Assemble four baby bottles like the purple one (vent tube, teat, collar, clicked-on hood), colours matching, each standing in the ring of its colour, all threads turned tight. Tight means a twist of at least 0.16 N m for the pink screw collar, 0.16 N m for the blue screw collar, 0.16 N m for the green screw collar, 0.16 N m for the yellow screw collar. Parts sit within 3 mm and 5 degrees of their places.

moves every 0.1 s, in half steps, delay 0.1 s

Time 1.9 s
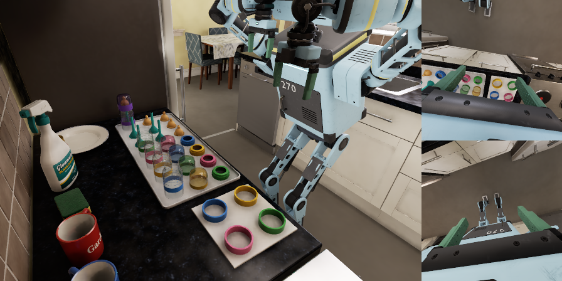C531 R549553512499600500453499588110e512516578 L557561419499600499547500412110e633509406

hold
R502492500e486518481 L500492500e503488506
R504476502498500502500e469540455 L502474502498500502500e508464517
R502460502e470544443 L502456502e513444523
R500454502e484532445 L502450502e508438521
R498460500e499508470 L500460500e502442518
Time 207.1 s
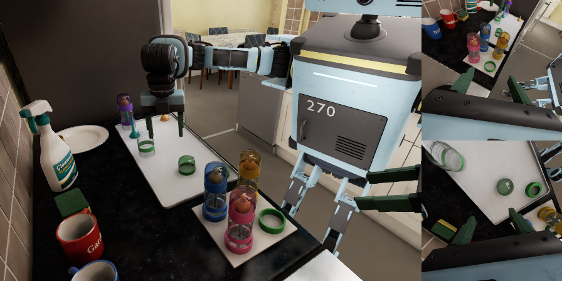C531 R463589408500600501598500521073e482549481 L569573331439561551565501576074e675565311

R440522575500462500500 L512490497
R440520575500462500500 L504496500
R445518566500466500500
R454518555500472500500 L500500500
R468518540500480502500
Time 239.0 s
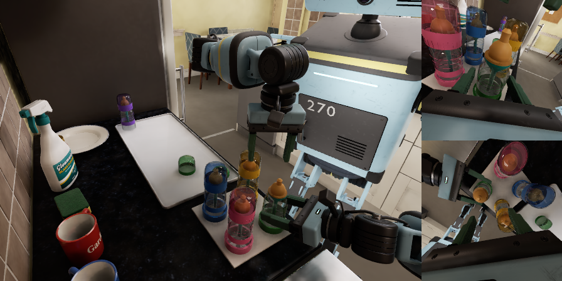C531 R529581371499600500400499505071e494538439 L537613361427527563566501575057e654600322

R445500590502508500500e456504593
R447502588502506500500e462508593
R452516580502506500500e469514586
R461538565500506500500e477524571
R467560552500504500500e483532562
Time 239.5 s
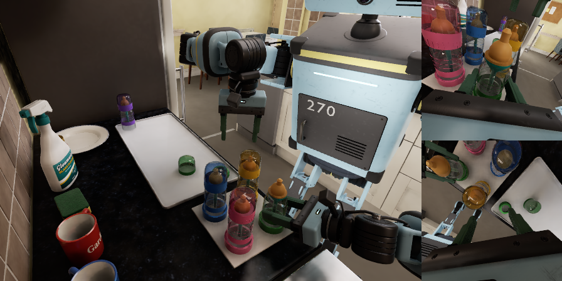C531 R515587395499600500401499511071e485541463 L537613361427527563566501575056e654600323

R471580545502504500500
R472590543502504500500
R476594541500504500500
R479586532
R484572524500502500500
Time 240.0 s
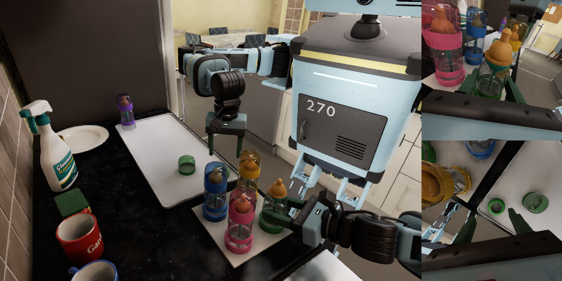C531 R508609405499600500401499514071e482553477 L537613361427527563566501575056e654600322

R492554515 L500500500
R497532508
R498516504
R498508502
hold
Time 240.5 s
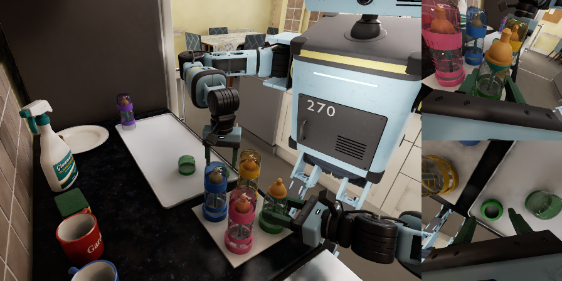C531 R507618407499600501401499515071e482557480 L537613361427527563566501575056e654600323

hold
hold
R500510500e500498500
R500524500e500502498
R500532500
R500534500
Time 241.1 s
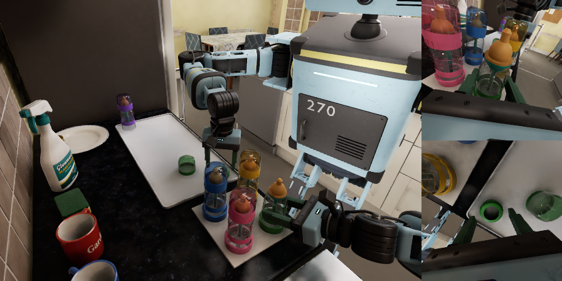C531 R507621407499600501401499515071e482558480 L537613361427527563566501575056e654600322

R500526500
R500516500
R500506500
hold
R500500500500500500479
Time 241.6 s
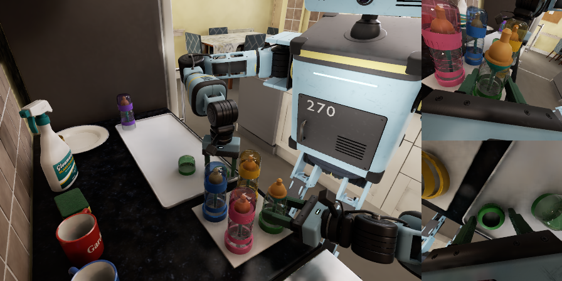C531 R507626407499600501401499515071e482560479 L537613361427527563566501575056e654600322

R500500500
hold
hold
hold
hold
R500488500
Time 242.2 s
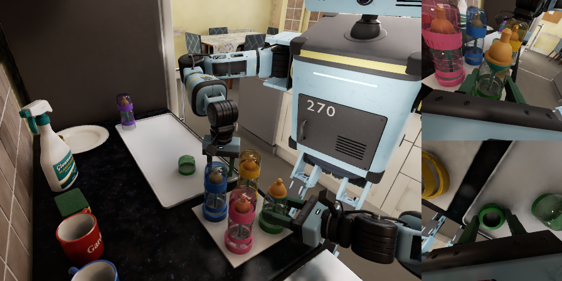C531 R507626407499600501401499515056e482560479 L537613361427527563566501575056e654600322

R502472500
R503446494
R507424487500498500500
R514406478
R517400472500496500500
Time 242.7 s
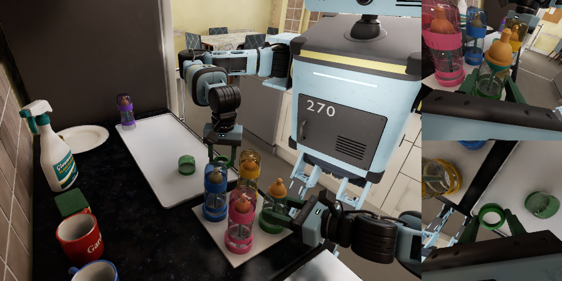C531 R509607404499600500401499514056e482553477 L537613361427527563566501575056e654600322

R521398468500494500500e506448459
R522402463500494500500e509446453
R524410459500494500500e511454451
R526426457502494500500e513462448
R534452444500492500500e519470434
